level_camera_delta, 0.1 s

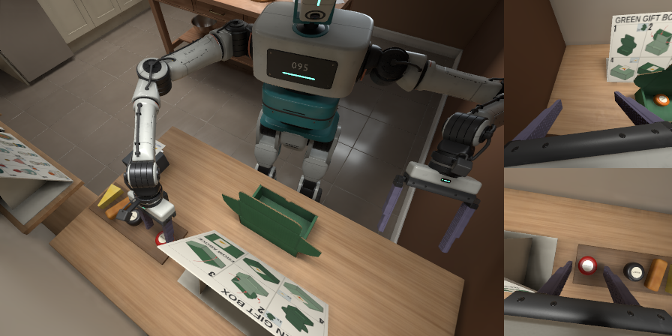R -312 757 256, -14 97 -22, -84 0 55, 76. L 361 604 189, -23 76 -60, -93 0 36, 128. Base. Camera 850, -3 84 54, 100 3 0

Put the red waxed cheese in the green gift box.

R497500495499500501500 L500500500500500500500
